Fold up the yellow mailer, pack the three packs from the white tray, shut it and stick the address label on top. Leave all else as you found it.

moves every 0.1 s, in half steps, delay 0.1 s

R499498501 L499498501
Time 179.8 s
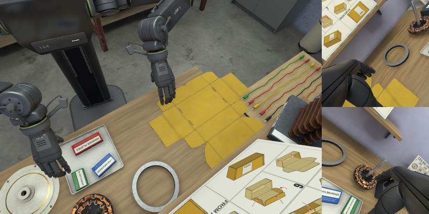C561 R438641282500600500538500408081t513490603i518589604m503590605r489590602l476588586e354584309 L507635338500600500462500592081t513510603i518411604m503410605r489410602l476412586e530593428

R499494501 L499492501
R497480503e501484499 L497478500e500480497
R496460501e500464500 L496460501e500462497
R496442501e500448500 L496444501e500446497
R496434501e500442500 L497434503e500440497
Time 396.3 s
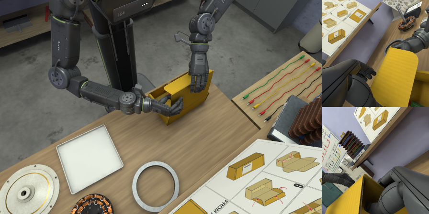C561 R529651340584499554554495416010t513520604i517541605m504542604r490553602l477551591e413656367 L539642354501600490497510599076t512506604i517417605m503417605r490416602l476417588e578567437

R477504502500506500500t500492499i500513500m500512500r500510500l500509500 L479514509500504500500t502497501
R473504504500510500500t500487500i501524500m500516501r500511501l499513500 L481514507
R466504500501512498500t500481499i500527499m500518501r500514501l499517500 L485510506500502500500t502496501
R460504498500512497500t501478498i500522499m499518501r500516501l500516500
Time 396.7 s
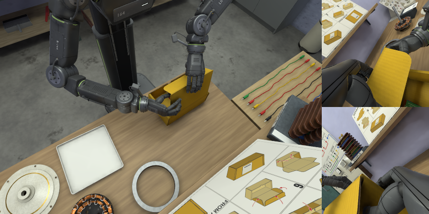C561 R526652340586500551551495414029t512511604i518552606m504553604r490563602l477560592e409656368 L537644355501600491499509600076t513506604i517417605m503417605r490416602l476417588e578568436

R455504491500514497500t501480497i500515499m499517500r500514500 L495502503t502496501
R452504489500514500500t500494500i500508500m499512500r500508499 Le497496497
R449504480500516500500t500503502m500507500r500501499l500503499 Lt502496501
R447502473501514498500t499508502r500498500
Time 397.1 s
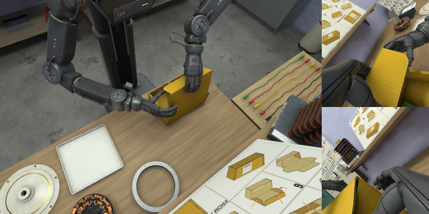C561 R519653338590499544544495410074t513488602i518575605m503574605r490579603l477576591e404657374 L535645356501600491500509600075t513505604i517417605m503417605r490416602l476417588e578568435

R443502465501516498500t500508501 Lt502496501
R438502461501518498500t500507500 Li501500500
R430504462501516498500t500505500
R422506466498510499500t500504500
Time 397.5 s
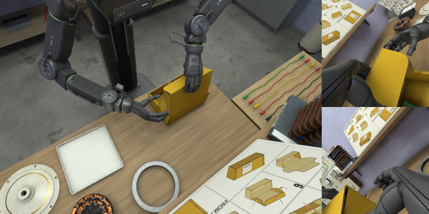C561 R510653333593498536536495407066t513498604i518577605m504576605r490577603l477578591e399657379 L535645356501600491500509600075t513505604i517417605m503417605r490416602l476417588e577568435

R430508481482496500500e491510542
R446512499456480502500e513516532 Lt501495501
R463514516434466504500
R472514524424458504500 Lt501496500
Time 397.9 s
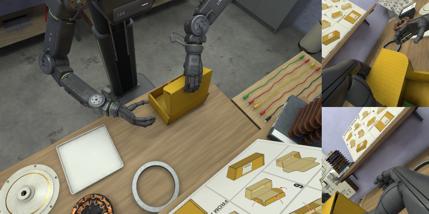C561 R499655329593502536536487408063t513502604i518577605m504576605r490577603l477578591e396658385 L535645356501600491500509600075t513505605i518417605m503417605r490416602l476417588e577568435

R476514529418454504500
R477514530417454506500 Lt501496500
R476514532415454505500
R476514532415454505500
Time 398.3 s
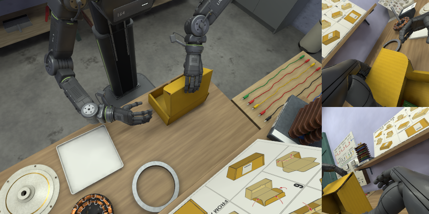C561 R495658333582524551556453432062t513502604i518577605m504576605r490577603l477578591e400660384 L535645356501600491500509600075t513504604i518417605m503417605r490416602l476417588e577568435

R477514533417454506500
R477514533417454506500e488472448 Lt500496501
R478514536415452507500e472458443
R478514536415452507500e460444435
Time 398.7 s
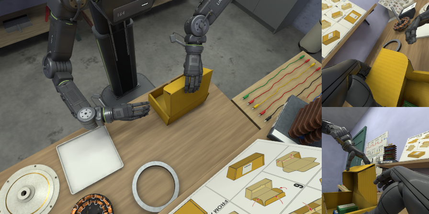C561 R491661338568551552570433475062t513502604i518577605m504576605r490577603l477578591e400657378 L535645356501600491500509600075t513504604i518417605m503417605r490416602l476417588e577568435

R481518539420454506500e461446444 Lt500496501i500501500
R485522540425458505500e463444448
R505534544441466505500e481464463
R528550547461478503500e504490483
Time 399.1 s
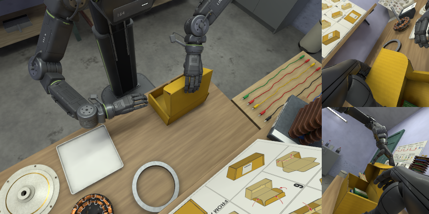C561 R487665344554575538572435524062t513502604i518577605m504576605r490577603l477578591e394649369 L535645356501600491499509600074t513504604i518417605m503417605r490416602l476417588e577568435

R541560548477488502500
R542562540 Lt500497501
R529550527
R516530516
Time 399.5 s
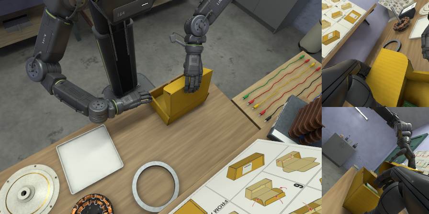C561 R492674350550582530570442542062t513502604i518577605m504576605r490577603l477578591e396649368 L535645356501600491500509600074t513504604i517417605m503417605r490416602l476417588e577568435

hold
hold
hold
hold
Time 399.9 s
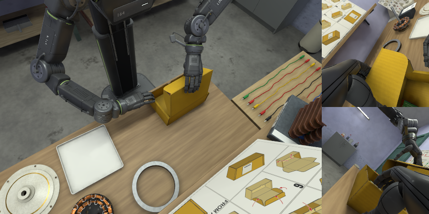C561 R494678352550582529570443542062t513502604i518577605m504576605r490577603l477578591e397651369 L535645356501600491500509600074t513504605i517417605m503417605r490416602l476417588e577568435

R500500503
R500506503 Lt499497501
R500512503
R499514502 Li501500501
R499516502 Lt500498500
R500518503 Lt500499500
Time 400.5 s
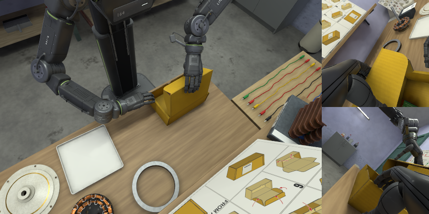C561 R494679352550582529570442542064t513502604i518578605m504578605r490577603l477578591e398651369 L535645356501600491499509600074t512504605i518417605m503417605r490416602l476417588e577568435

Ri500497500m500497501 Lt500497501i500504501m500501500r500506500l500504502
Rm500495501 Lt500490502i499508501m500503500l500505502
Ri500494500m500494501 Lt500484502i499510501m501504500
Rm500492501 Lt500483502i500509501m500504500
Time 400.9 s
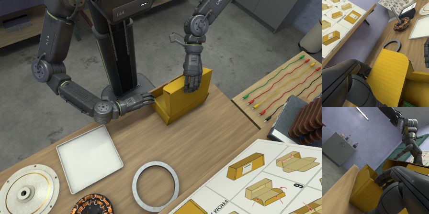C561 R494680352551581529569441542067t513502604i518580605m504581604r490577603l477578591e398652370 L535645356501600491499509600074t513504605i518418606m503418605r490421602l476420590e577568435

Ri500493501 Lt500488501i500506500m500502500
Ri500493501m500491502 Lt500493500r500502500l500501501
Ri500492501m500490502 Lt499496500i500504500
R503514503i500492501m500489502 Lt500484500i500509501m500503500
Ri500492501 Lt500470498i500517501m500507500
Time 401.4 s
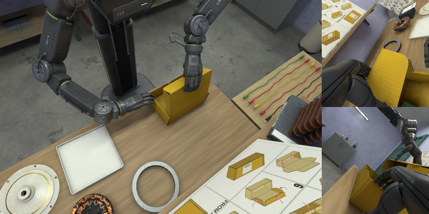C561 R494680352552580530569440541066t513502604i518579605m504580605r490577603l477578591e398652370 L535645356501600491499509600065t514499606i517421606m503422605r490423602l477422591e577568435

R503516503i500492501m499488501 L503502503t501464496i500520500m500508499
Ri500491501 Lt501464494i500521499m500508499r500501500l500501500
Rm500487501 L499510507493502496500t500467492i500520498r500503500l500503501
R503516503m500486501 L491516516483502489500t499469492i500520498m500504500r500504500l500503501
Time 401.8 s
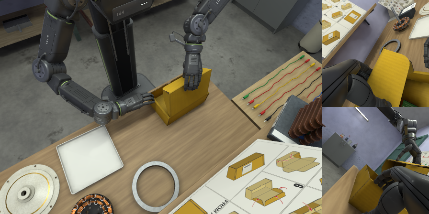C561 R494680352552580530568440542065t513502604i518578605m503580605r490577603l477578591e398652370 L535645356501600492499508600051t516491607i517424606m503430605r490424602l477423591e577567435

Ri500491501 L484526526473502480500t498473493m500503500r500505500l500504501
Ri500490501m500485501 L477532533464502475500t497475492i501522497m500508499r500508500l500508500
L475538536459502471500t496482495i501518498m500506499r500512500l500511500
Rm501484500 L475542536456502471500t495489498i501515499m500503500e510592488
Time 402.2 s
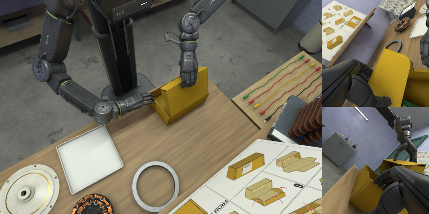C561 R494680352552580530568440541065t513502604i517578605m503580605r490577603l477578591e398652370 L532647360510598481501519598043t519486605i516427606m503434605r490430602l477429592e580574435

L476544535456502471500t493493499i500511499e500594479
Rm501483499e501500498 L477546533456502471500t493496500i500509500m500499501l500502500e498604480
Rm501482499 L477548530458502472500t493497500i500507500m500498501e504648508
Ri500490500 L478548529459502474500t493498500i501506500e503702555
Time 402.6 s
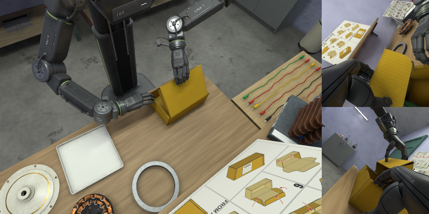C561 R494680352552580530568440541064t513502604i517577606m503580606r490577603l477578591e398652370 L528653365524588460506540592042t520488605i517430605m503437605r490439602l477437592e581588433

Rm500481499 L485548527461500475500t493498500i501505500m500498500e496706580
L491548524464500475500i501503500e483678582
Rm500481499 L493546520468500476500t494498500e476634569
R502516501 L494544516470500477500e474602556
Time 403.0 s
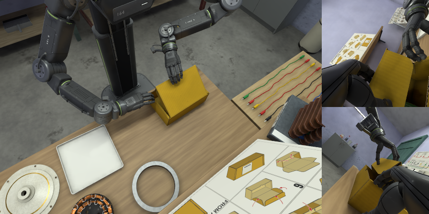C561 R494679352552580530568440541063t513502604i517576605m503578605r490577603l477578591e398652370 L525659369535574443513557581045t519490605i517432606m503435605r490439602l477438592e580618441

Rm501481498 L497540513473500480500e473578545
L498536512476500482500e475560536
Ri500492500m501481498 L499528510488500495500e483544536
L501516508503500513500e495528540
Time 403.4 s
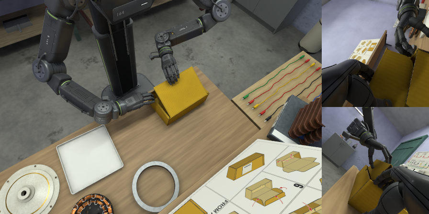C561 R494679352552580530568440541062t513502604i517575605m503578605r490577603l477578591e398652370 L524665371543561433519567572046t518491605i518431606m503434605r490439602l477438592e576632449

Ri500493500m500481498 L502506510515500528500e503518547
L502502510522502536500e506510549
L502500510523502541500t496499499e506508549
Ri500494500m500480498 L501498508522502542500e505504544
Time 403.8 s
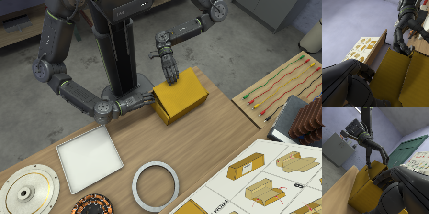C561 R494679352552580530568440542062t513502604i518575605m503577605r490577603l477578591e398652370 L523667373536568436512565575046t516491605i518430606m503434605r490439602l477438592e575636455

L501498508524500543500
L499498510525500542500t499500500i500501499m500497500r500497501l500497500
R500516500i500495501 L499502510528500539500t500506500i500495499m500491500r500487501l500488500
L498504509528500532500t500507500i500493499m500491500r500487501l500487500
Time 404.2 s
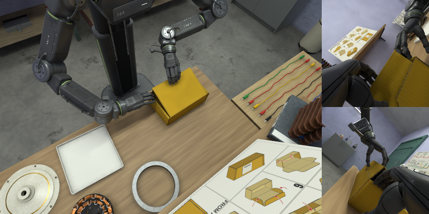C561 R495679352552580530568440542062t513502604i518575605m503577605r490577603l477578591e398652370 L523667375518582446498555583045t512490604i518430606m503434605r490439602l477437592e577636461

L499504504522500521500r500488499
Ri500495501 Li500497500m500497500l500496499
Rm501480499 L500502500506500502500
Ri500496500 Li500500501
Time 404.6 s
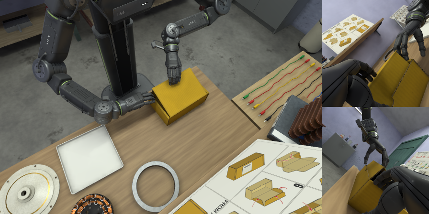C561 R495679352552580530568440542062t513502604i518575606m503577605r490577603l477578591e398652370 L522668376506590457491544590060t512496604i518422605m503425605r490425602l477425592e579633461

Li500502501
Lm501500501
L500504500509500502500i500503500
Rm500479498 L498512499525500505500i500504500
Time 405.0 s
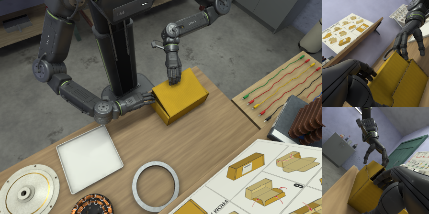C561 R494679352552580530568440542062t513502604i518575605m504577605r490577603l477578591e398652370 L522668376506590458491543590062t512497604i518422605m503424605r490424602l477423591e579633461

Ri500497501 L497522500540500508500m500501500
L496530502549500507500
L496530502545502506500i500503500
Ri500497500 L499524502
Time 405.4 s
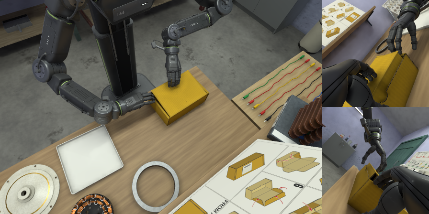C561 R494679352552580530568440542063t513502604i518576606m504577605r490577603l477578591e398652370 L522672377503597477490523597060t512497604i518425605m504423606r490424602l477423591e579631456

R500516503 L499518502i500500501m500502499
Rm500478497 L500514500i500499500
Ri500497500 L499512502
Rm500478497 Lm500502500
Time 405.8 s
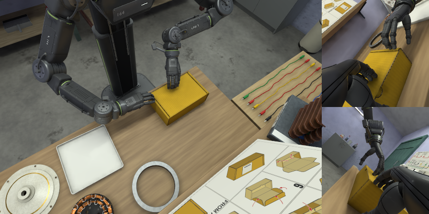C561 R494679352552580530568440542062t513502604i518576606m504577605r490577603l477578591e398652370 L521675378502599486490514598059t512497604i518425606m503424605r490424602l477423591e579630453

Li500499500
Ri500498500
hold
Lm500503501
hold
Rm500478497
R500514500i500499500 L503498500
R498488493 L510474501e511478496
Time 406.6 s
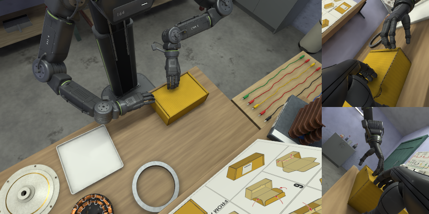C561 R495679352552580530568440542062t513502604i518576605m503577605r490577603l477578591e398652370 L521675378502599485491515598060t512497604i518424605m503424605r490424602l477423591e579630454

R494456485498502509500 L522446502500502500500e525458505
R479426466494512516500 L538430511493522502500m500499500
R460404451489522525500i500501500m500506501 L553430524483544504500
R449388449487530531500m500516503 L567438541478562505500
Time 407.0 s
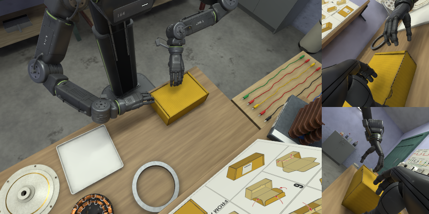C561 R493673348548583527573445540051t513502604i518575605m503556602r490577603l477578591e396649367 L525668378500599484496516599059t512497604i518424605m503426606r490424602l477423591e582625455

R452374452486534532500m500518502 L578442553474570507500
R466364463488528527500i500501500m500512501 L589440559476560506500
R481360473492522519500m500506500 L596438563481544507500
R489382485495514512500 L599438562485528506500e498376605
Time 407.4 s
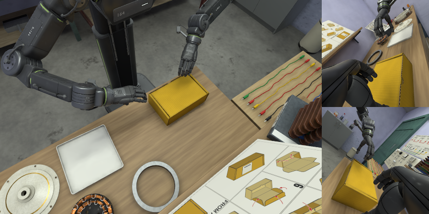C561 R485653340537592513587461530061t513502604i518576605m503575605r490577603l477578591e386634360 L537659386490596475531527591059t512497604i518424605m503425606r490424602l477423591e589609476

R495424493 L595442558488518505500e487410596
R496464499 L590446555489510504500e476456594
L590448555492510504500e466494597
R499496502500500500500 L601442566493512502500
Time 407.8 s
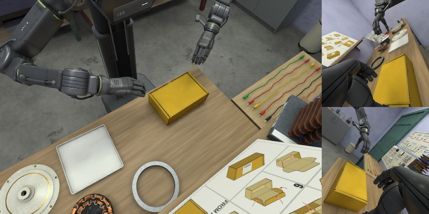C561 R484641338533594510590465526062t513502604i518576605m503576605r490577603l477578591e384625355 L552650395485594470539533586059t512497604i518424605m503425606r490424602l477423591e588593493

L600438571493516502500
L572452555
L538472532496508502500
hold
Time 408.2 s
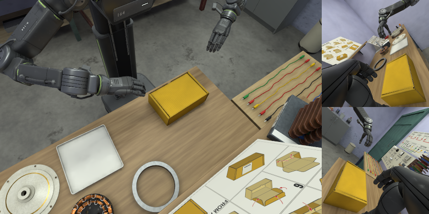C561 R484640339533594510590465526062t513502604i518576605m503576605r490577603l477578591e384625355 L566641404482593468545536582060t512497604i518424605m503425606r490424602l477423591e582594508

hold
hold
hold
B503495499
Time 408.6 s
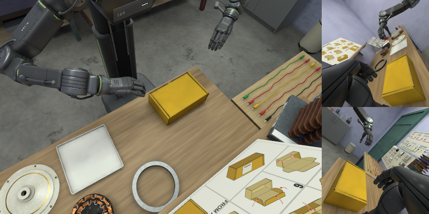C561 R484640338533594510590465526062t513502604i518576605m503576605r490577603l477578591e384625355 L567641405481593468545537581060t512497604i518424605m503425606r490424602l477423591e581594509

B509484496
B517471492
B524460488
B528454487
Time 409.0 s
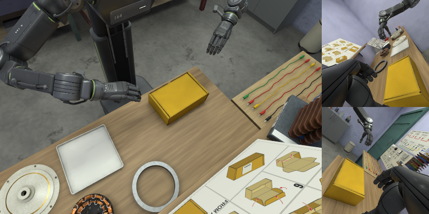C561 R479640330533594509590465525062t513502604i518576605m503576605r490577603l477578591e380625349 L563641395481593468546537580060t512497604i518424605m503425606r490424602l477423591e579594500

B528453487
B525457488
B519466490
B512479494
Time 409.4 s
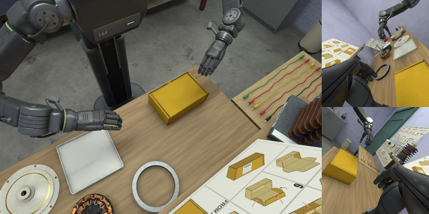C561 R466641306534594509591465521062t513502604i518576605m503576605r490577603l477578591e368625331 L552641368480593470550536579060t512497604i518424605m503425606r490424602l477423591e572594475

hold
R504496511499500502500
hold
hold
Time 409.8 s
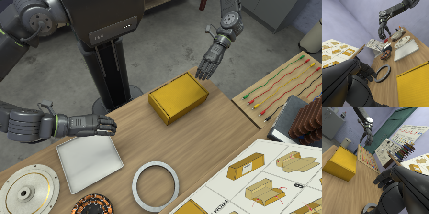C561 R464640304534594508591465521062t513502604i518576605m503576605r490577603l477578591e364625326 L551641366479593469550537578060t512497604i518424605m503425606r490424602l477423591e570594468

hold
hold
hold
hold
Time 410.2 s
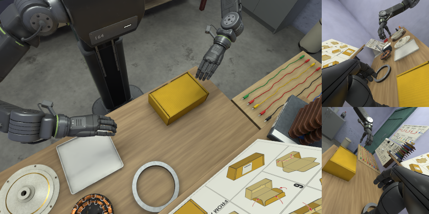C561 R463641303534594508591465521062t513502604i518576605m503576605r490577603l477578591e364625326 L550641365480593470550537578060t512497604i518424605m503425606r490424602l477423591e571594468

hold
E489496
E464487
E431474
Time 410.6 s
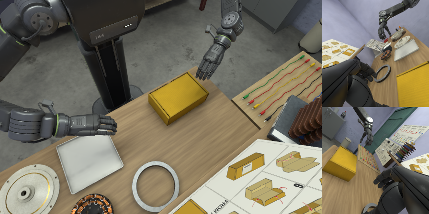C561 R463640304533594508592466521062t513502604i518576605m503576605r490577603l477578591e364625326 L551641365479593469550537578060t512497604i518424605m503425606r490424602l477423591e570594468

E399462
E376454
E367451
E374454
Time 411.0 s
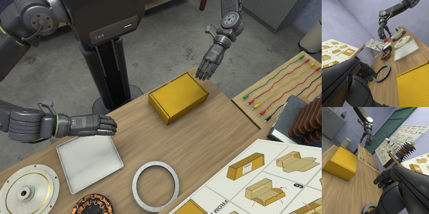C561 R463640304534594508591465521062t513502604i518576605m503576605r490577603l477578591e364625326 L551641365479593469550537578060t512497604i518424605m503425606r490424602l477423591e570594468

E396462
E430474
hold
hold
